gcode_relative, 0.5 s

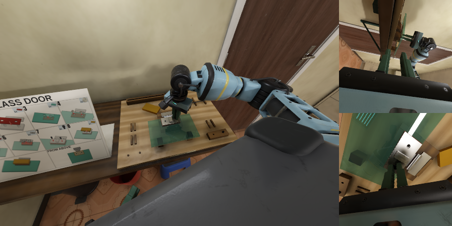R 460 -225 946, 2 3 -100, 85 52 3, 8. L 268 45 886, 64 -77 0, 1 1 100, 24. Base. Head -27 48. Camera 157 -36 1365, 60 -30 -74, -45 -89 0

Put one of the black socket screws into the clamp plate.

T1 G91 G1 X-4.2 Y0.8 Z0.0 A0.0 B0.0 C0.0 S0.3
